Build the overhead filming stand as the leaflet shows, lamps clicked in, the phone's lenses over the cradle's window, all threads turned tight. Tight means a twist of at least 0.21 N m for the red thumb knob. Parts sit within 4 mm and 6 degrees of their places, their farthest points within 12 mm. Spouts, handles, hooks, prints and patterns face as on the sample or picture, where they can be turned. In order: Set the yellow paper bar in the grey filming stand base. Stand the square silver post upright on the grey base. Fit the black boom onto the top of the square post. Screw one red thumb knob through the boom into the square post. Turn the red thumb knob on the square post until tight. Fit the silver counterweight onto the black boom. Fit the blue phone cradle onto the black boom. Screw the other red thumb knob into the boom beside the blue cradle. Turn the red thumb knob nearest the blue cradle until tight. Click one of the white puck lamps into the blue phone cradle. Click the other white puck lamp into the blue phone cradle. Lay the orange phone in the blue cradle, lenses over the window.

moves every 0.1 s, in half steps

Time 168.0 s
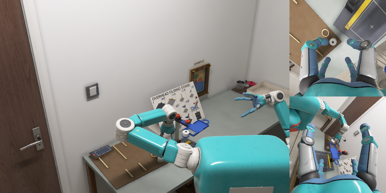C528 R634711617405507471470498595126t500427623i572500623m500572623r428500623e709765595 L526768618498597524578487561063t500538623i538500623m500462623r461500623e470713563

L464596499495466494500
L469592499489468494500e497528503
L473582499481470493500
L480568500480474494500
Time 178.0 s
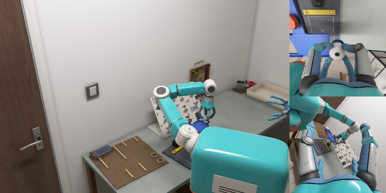C528 R669711608401507512512498599126t500427623i572500623m500572623r428500623e729765557 L590748646498600503502497600032t500521623i523500623m500476623r477500623e520705637

L499502498i466501478m497536477r537501475
R499496498 L499504498499500498500i466501478m497536477r537501475
L499508498i466501478m497536477r537501475
L497508499i466501478m497536477r537501475
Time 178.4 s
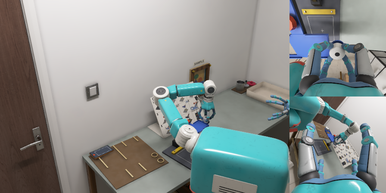C528 R669711608401507512512498599126t500427623i572500623m500572623r428500623e729765557 L590750646499600502502498600032t500521623i523500623m500476623r477500623e519706637

L499508498i466501478m497536477r537501475
L501512497501500502500i466501478m497536477r537501475
L505518496503500507500i466501478m497536477r537501475
L509522496502500510500t499473484i464501476m497538475r539501472
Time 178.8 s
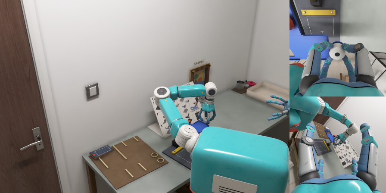C528 R669711607401507512512498599126t500427623i572500623m500572623r428500623e729765557 L591753646496600504502496600032t500521623i523500623m500476623r477500623e520707638

L507526497502500508500t499470481i461501471m497541470r542501467
L503526497t499467477i458501466m497543465r544501462
L500522496t499466476i457501464m497544463r545501460
Lt500466475i456500463r544500462
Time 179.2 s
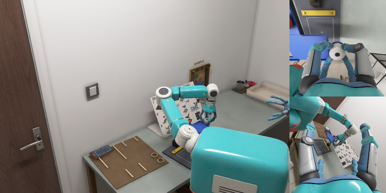C528 R669711607401507512512498599126t500427623i572500623m500572623r428500623e729765557 L592755646494600505501495600032t500521623i523500622m500476622r478500622e523707639

hold
hold
L501524497499500503500
L501528497
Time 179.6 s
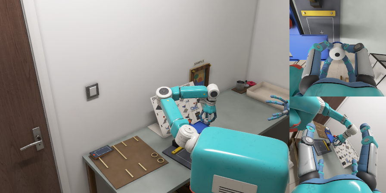C528 R669711607401507512512498599126t500427623i572500623m500572623r428500623e729765557 L592755646493600506501495600031t500521622i523500622m500476622r478500622e523708639

L501528497
hold
L497514497
L495500498497500497500
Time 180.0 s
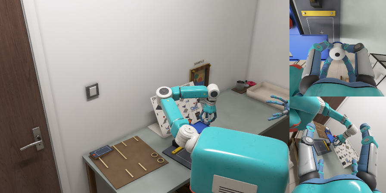C528 R669711607401507512512498599126t500427623i572500623m500572623r428500623e729765557 L592755646493600505501495600031t500521622i523500622m500476622r478500622e524708639

L491490500497500493500
L488484499497500493500
L489482501497500493500
L492480502498498492500
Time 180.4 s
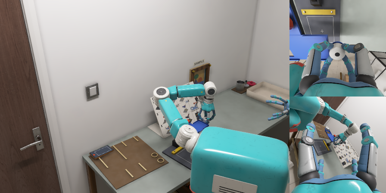C528 R669711608401507512512498599126t500427623i572500623m500572623r428500623e729765558 L590752647499600503501497600032t500521622i523500622m500476622r478500622e520707637

Lt500469479i459500468m500542469r542500467
Li460500469m500541470r541500468
Lt500474485i465500478m500535478r535500477
L499496498
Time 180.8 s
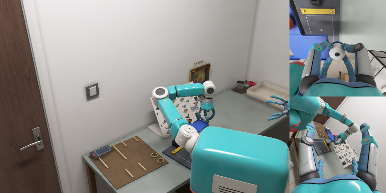C528 R669711608401507512512498599126t500427623i572500623m500572623r428500623e729765558 L590751647500600503500497600032t500521622i523500623m500476622r477500622e518707637

Lt500480490i472500485m500529485r528500485
L501498497t500493497i489500496m500511496r511500496
L501502497502500504500t500501500i500500499m500499500r499500500
L499504498t500502500i501500500m500498500r499500500
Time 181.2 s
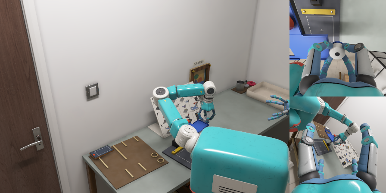C528 R669711608401507512512498599126t500427623i572500623m500572623r428500623e729765557 L590751647499600503500497600036t500523623i525500623m500474623r475500623e519707637

L499502498502502504500t500503499i502500499m500498499r498500499
L499496498t500503499i503500499m500497499r497500499
L499488498503500501500t500512500i513500500m500488500r488500500
L499472498t500520501i520500501m500480501r480500501
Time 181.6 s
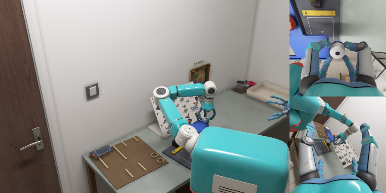C528 R669711608401507512512498599126t500427623i572500623m500572623r428500623e729765557 L590750647498600505501495600051t500531623i532500623m500467623r469500623e520706637

L490456498500496500500t500526501i525500501m500475501r474500501
L462450493496488502500t500527500i527500500m500472500r472500500
L431452488497480503500t500522499i523500499m500478499r477500499
L407464485497476503500t500513499i515500499
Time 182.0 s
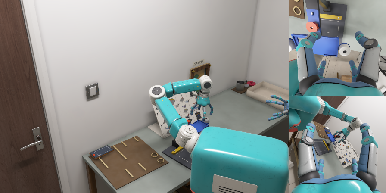C528 R669711608401507512512498599126t500427623i572500623m500572623r428500623e729765557 L579740645496600503490497599111t500562623i561500624m500438623r438500624e514702633

L398478483497476503500
L396490484497476503500t500502500m500498500
L396496484497478503500
L395500482497478503500
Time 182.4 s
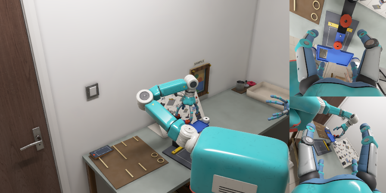C528 R669711608401507512512498599126t500427623i572500623m500572623r428500623e729765557 L556739642494600500473499596118t500566623i565500623m500434623r435500623e495702620

L395504482497478503500
L394510485497480503500
L397514486498480505500
L398518487498478505500
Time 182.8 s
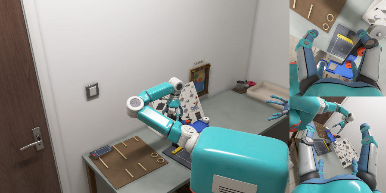C528 R669711608401507512511498599126t500427623i572500623m500572623r428500623e729765557 L533742638491600497457499590118t500566623i565500623m500434623r435500623e482702600

L397522490498478505500
L397524492498478505500e473504427
L397528496498476505500e480506437
L401530499498476505500
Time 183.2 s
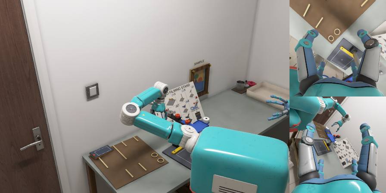C528 R669711608401507512512498599126t500427623i572500623m500572623r428500623e729765557 L510748637489599493442499581118t500566623i565500623m500434623r435500623e475702583

L401532499499476507500
L401532499499478507500
L401534499499478507500
L401536499499476507500
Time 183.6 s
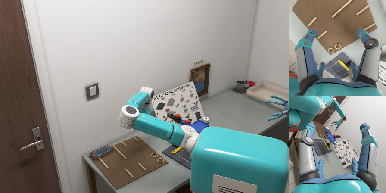C528 R669711607401507512512498599126t500427623i572500623m500572623r428500623e729765557 L488756637486598489428497570118t500566623i565500623m500434623r435500623e474701575

L401538499501476506500
L403538498502476508500e499502494
L403538498500476509500e499504503
L405538499499476507500e499504512
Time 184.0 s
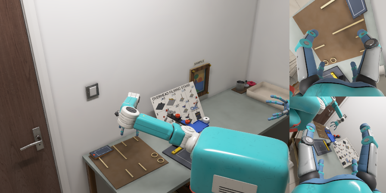C528 R669711607401507512512498599126t500427623i572500623m500572623r428500623e729765557 L466765637483598486417493555118t500566623i565500623m500434623r435500623e474701573

L405540499502476508500e499504518
L404542498502476508500e500506524
L404544498500476509500e502510532
L407544499502478510500
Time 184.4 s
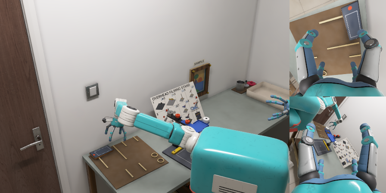C528 R669711607401507512512498599126t500427623i572500623m500572623r428500623e729765557 L445775637480597483408488538118t500566623i565500623m500434623r435500623e474702579

L407546499502478510500
L408548496500476509500
L411550497500474509500
L418550498502476510500
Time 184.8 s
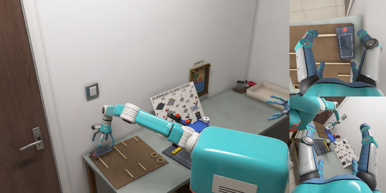C528 R669711608401507512512498599126t500427623i572500623m500572623r428500623e729765557 L425787637478595479404482520118t500566623i565500623m500434623r435500623e476707592

L428550498502478510500
L447542500502484510500
L465534501503488507500
L484518499
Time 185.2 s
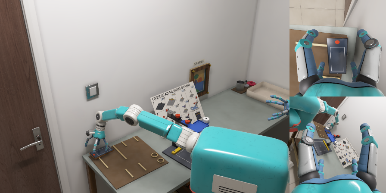C528 R669711608401507512512498599126t500427623i572500623m500572623r428500623e729765557 L415796637475594478403477509118t500566623i565500623m500434623r435500623e480718605

hold
hold
hold
L500498500
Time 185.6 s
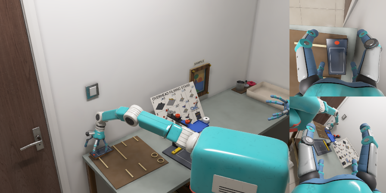C528 R669711608401507512512498599126t500427623i572500623m500572623r428500623e729765557 L415796637475594478403477509118t500566623i565500623m500434623r435500623e480719606

L501506497
L503518497503500501500
L503528497
L503530497
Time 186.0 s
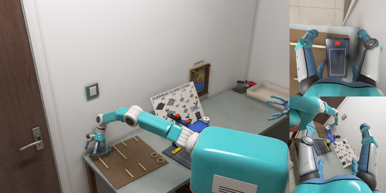C528 R669711607401507512512498599126t500427623i572500623m500572623r428500623e729765557 L415801636475594479403476509118t500566623i565500623m500434623r435500623e480720606

L502522499
hold
hold
L499498498
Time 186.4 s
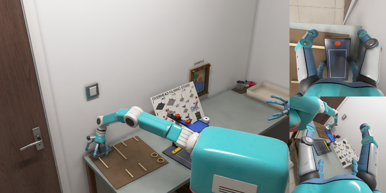C528 R669711608401507512512498599126t500427623i572500623m500572623r428500623e729765557 L415803636475594479403476509118t500566623i565500623m500434623r435500623e480721607

hold
hold
L502500499t500489500i492500500m500508500r509500500
L502502499t500486500i488500500m500512500r512500500
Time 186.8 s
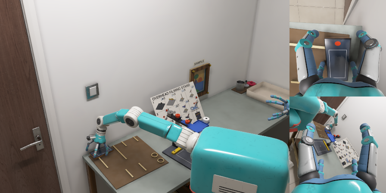C528 R669711608401507512512498599126t500427623i572500623m500572623r428500623e729765557 L416804636475594479403476509109t500560623i562500623m500438623r439500623e480722607

L499502498t500488500i488500500m500512500r512500500
Lt500494500i488500500m500512500r506500500
Lt500497500i488500500m500499500r499500500
Lt500497500i488500500
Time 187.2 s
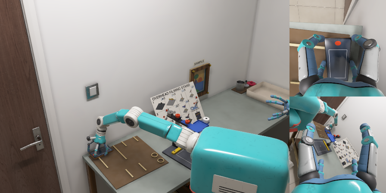C528 R669711608401507512512498599126t500427623i572500623m500572623r428500623e729765557 L415804636475594479403476509095t500551623i547500623m500442623r442500623e480722607

Lt500495500i488500500
L500498500t500493500i488500500
Lt500493500i488500500
Lt500494500i488500500
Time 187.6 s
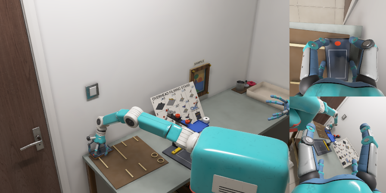C528 R669711608401507512512498599126t500427623i572500623m500572623r428500623e729765557 L415804636475594479403476509089t500544623i534500623m500441623r441500623e480722607

Lt500496500i488500500
Lt500492500i488500500
Lt500489500i494500500
Lt500488500i494500500
